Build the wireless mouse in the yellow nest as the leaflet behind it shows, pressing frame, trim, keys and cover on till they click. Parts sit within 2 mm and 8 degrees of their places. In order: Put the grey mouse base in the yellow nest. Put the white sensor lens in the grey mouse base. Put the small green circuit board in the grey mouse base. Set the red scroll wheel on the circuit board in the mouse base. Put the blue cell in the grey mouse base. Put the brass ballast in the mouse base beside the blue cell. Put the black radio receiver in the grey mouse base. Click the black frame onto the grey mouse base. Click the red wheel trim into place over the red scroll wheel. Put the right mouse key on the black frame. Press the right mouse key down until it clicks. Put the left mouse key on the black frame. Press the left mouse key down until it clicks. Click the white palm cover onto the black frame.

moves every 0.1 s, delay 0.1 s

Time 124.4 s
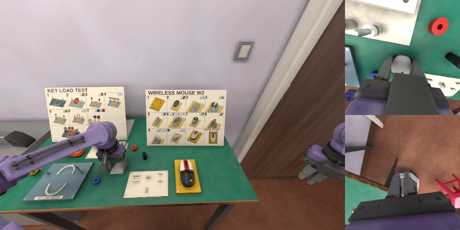C537 R620609297500600500564500423012e633577217 L437629320500600500600500504053e372579269

L506457499500502500500e504479508
L518459496500513500500e508471514
L532470492499527500500
L542484490499541500500
L545493489499550500500
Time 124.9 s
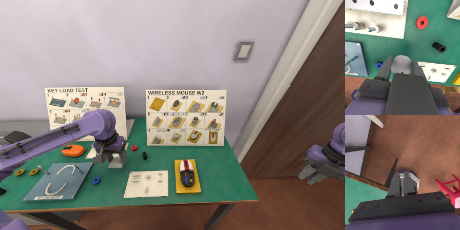C536 R620609298500600500564500423012e633577218 L442615320500600500600500492053e374571272

L546498489499555499500
L545501489499558499500
L546501489500559499500
L546502489500559499500
L546501489500559499500
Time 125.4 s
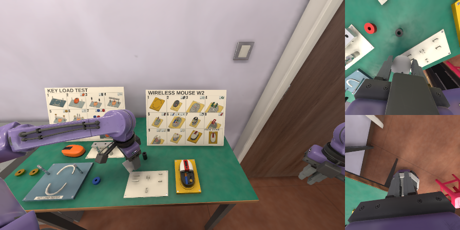C536 R620609297500600500564500423012e633577218 L460613315499600500567500426053e383556283

L546501489499558499500e533488530
L545501489499558499500e534492530
L546501489499558499500e535495530
L546501489500559499500e537498529
L546501489500559499500e539502529
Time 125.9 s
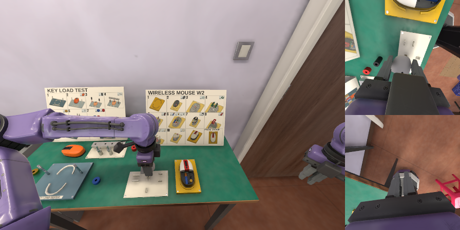C537 R620609297500600500564500423012e633577217 L479613310499600500492499400053e397550295

L545501489500559499500e540504527
L545501490500559499500e541508526
L545501490500559499500e542511525
L545501490500557499500e544514523
L546501489500552499500e545513520
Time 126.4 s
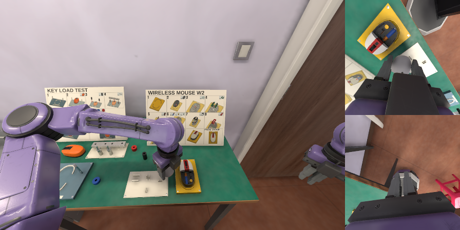C536 R620609297500600500564500423012e633577218 L497613306499600500421499439052e414551307

L544501490500545499500e544512516
L536501492500531499500e536509511
L525501495500518499500
L514501497
L507500499
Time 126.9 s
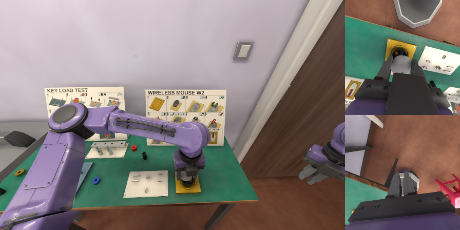C536 R620609297500600500564500423012e633577218 L513614302500600500400500492052e430555313

hold
L501500500
hold
hold
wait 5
L499505500
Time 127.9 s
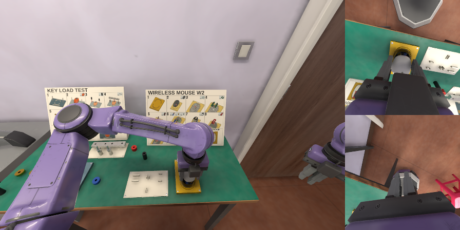C536 R620609297500600500564500423012e633577218 L515614302500600500400500494052e432555313

L499511500499501499500
L499515500
L499516501
L499515500
L499514500
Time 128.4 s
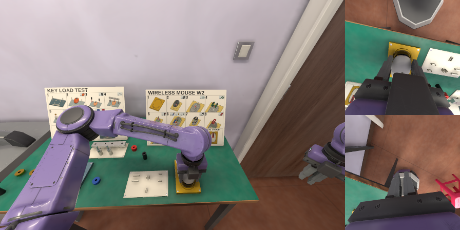C537 R620609297500600500564500423012e633577217 L515618302501600499400501495052e432558314

L500513500
L500512500
L500513500
hold
hold
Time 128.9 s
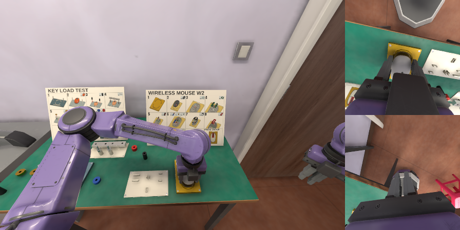C536 R620609298500600501564501423012e633577218 L515621303501600501400501495052e432559315

hold
L499506500e499508502
L499501500
hold
L500501500499500500511
hold
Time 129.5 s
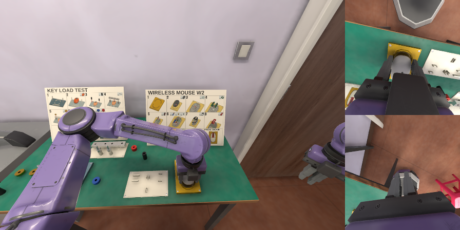C536 R620609297500600500564500423012e633577218 L515620302501600499400501495052e432559315

hold
L500499500
hold
hold
L499499500
L500495500
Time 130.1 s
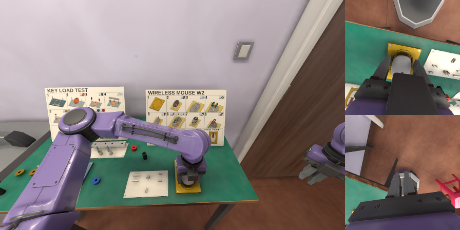C536 R620609297500600500564500423012e633577218 L515620302501600499400501495063e432560315

L500488500500500500531
L500477500
L500467500
L500458500e498479492
L500455500e499478491
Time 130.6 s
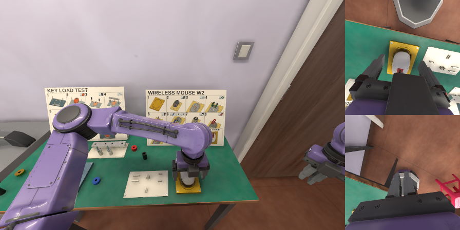C537 R620609297500600500564500423012e633577218 L515613302501600499400501495094e431556313

L500461500e499481492
L500470500e500485494
L500483499
L500492500
hold
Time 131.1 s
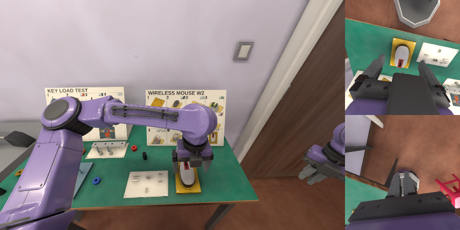C536 R620610297500600500564500423012e633577218 L515600302501600499400501495094e431549310

hold
hold
hold
hold
hold
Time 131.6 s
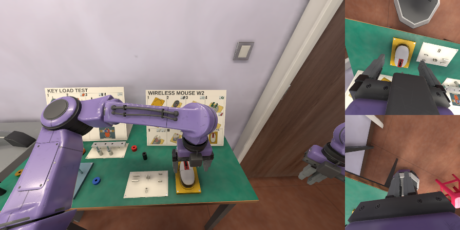C536 R620610297500600500564500423012e633577217 L515599302501600499400501495094e431549310

hold
hold
hold
hold
hold
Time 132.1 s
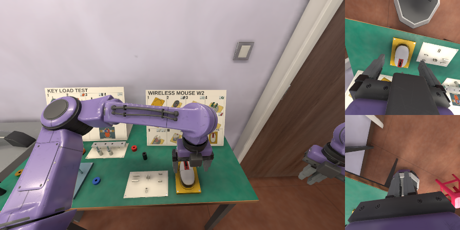C536 R620610297500600500564500423012e633577217 L515599302501600499400501495094e431549310

done
